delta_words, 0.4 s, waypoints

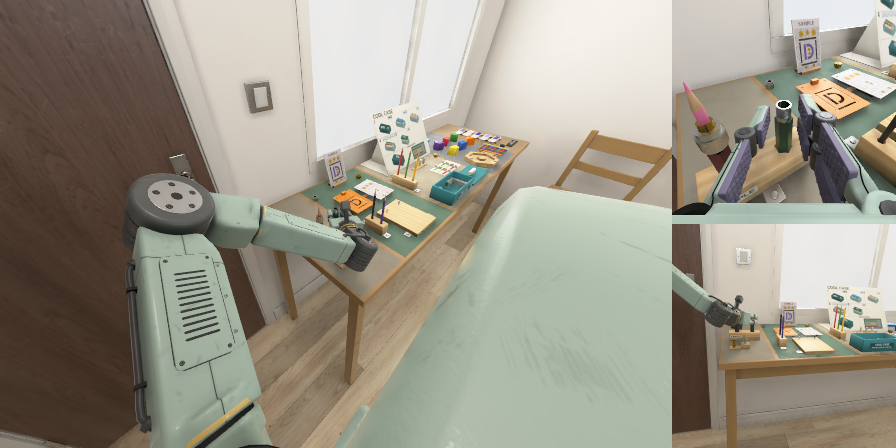R 2 451 605, -21 25 94, 98 0 21, 30. Base. Camera 551, 0 63 77, 100 0 0

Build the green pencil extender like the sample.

R right 5 up 20 near 37 tipnear 24 cw 3 tipleft 1 B500500500
